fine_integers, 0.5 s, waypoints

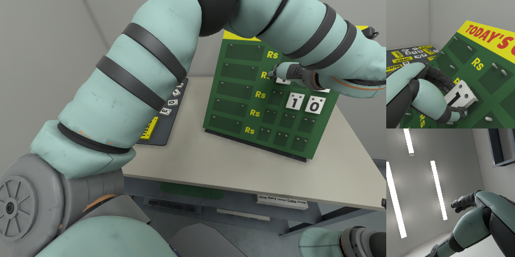R 289 -114 315, 15 44 89, 5 -90 44, 81, tips 13 -10 103, 18 89 104, 3 90 105. L 612 115 223, 75 16 -64, 21 -98 0, 33, tips 13 -16 104, 18 -61 105, 4 -61 105. Base. Head 39 42. Camera 141 52 483, 46 47 -75, 62 -78 -10
28884,-11360,31529,-2417,-7072,-30354,8060,1264,-1039,10329,1782,8905,10425,342,8967,10526,61207,11462,22310,-27511,-2943,-12813,3266,1258,-1583,10424,1751,-6083,10537,368,-6136,10518,0,0,0,6799,7330

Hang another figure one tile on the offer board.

28889,-11385,31522,-2418,-7093,-30351,8060,1258,-1031,10331,1785,8896,10429,337,8961,10529,61560,11965,21903,-27396,-3040,-12869,1822,1387,-3439,10009,1700,-4807,10237,381,-5403,10325,-1,1,-3,6794,7330
